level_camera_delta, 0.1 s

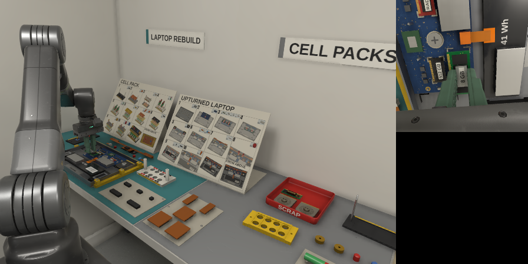R -436 510 1098, 0 100 0, -64 0 -77, 14. Base. Camera 553, 1 35 93, 100 -3 0

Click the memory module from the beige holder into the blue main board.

R499504500500500500487 B500500500
